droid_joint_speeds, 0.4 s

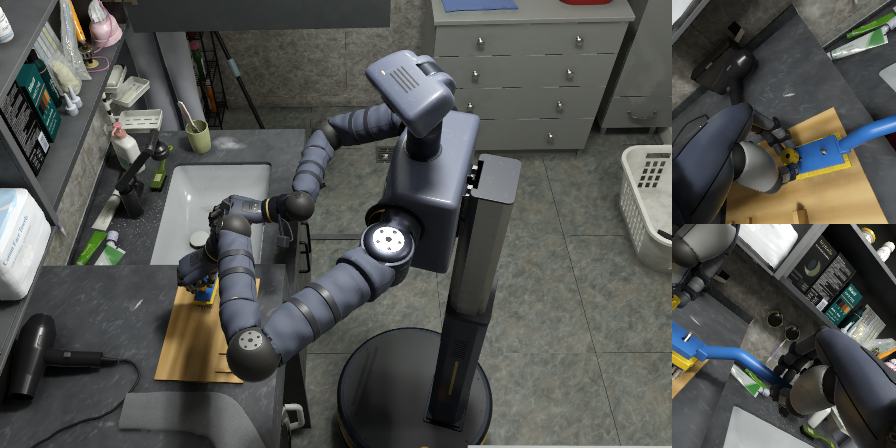R joints 59 9 -85 111 -15 -86 77, 518 117 1099, 63 15 -77, 73 23 64, 10, tips 16 34 124, 21 59 125, 5 58 124, -13 56 121, -27 57 109. L joints 97 64 -100 127 53 -85 90, 491 277 1102, 0 0 -100, -91 -41 0, 15, tips 15 -31 124, 24 -61 126, 6 -61 125, -10 -43 57, -22 -42 51. Torso joints 804. Base. Camera -105 980 2323, 22 -60 -77, -95 -30 -3

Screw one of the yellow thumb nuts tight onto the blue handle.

[0.00, 0.00, 0.00, 0.00, 0.00, 0.00, 0.00, 1.00, 0.000, 0.000, 0.000, 0.000, 0.000, 0.000, 0.000, 0.000, 0.000, 0.000, 0.000, 0.000, 0.000, 0.000, 0.000, -0.03, 0.01, -0.01, 0.00, -0.04, 0.03, 0.01, 1.00, -0.001, 0.013, 0.003, 0.001, -0.005, 0.002, 0.000, -0.002, 0.002, 0.000, 0.002, 0.004, 0.000, 0.000, 0.000, 0.000, 0.000, 0.000, 0.000]
